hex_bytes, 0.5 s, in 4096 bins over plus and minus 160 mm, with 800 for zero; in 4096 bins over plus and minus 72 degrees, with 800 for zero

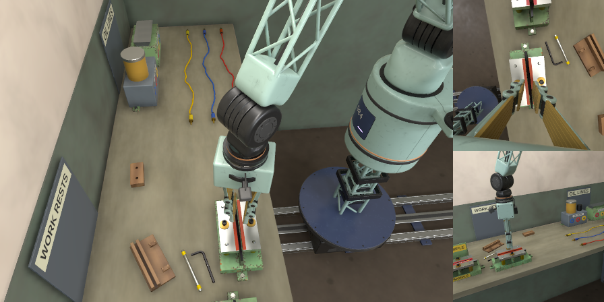R 36 722 397, -1 100 -1, -99 -1 15, 22. Base. Camera 849, 0 77 64, 100 0 0

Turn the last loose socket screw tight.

86F99C87D8107E0987E09800800800
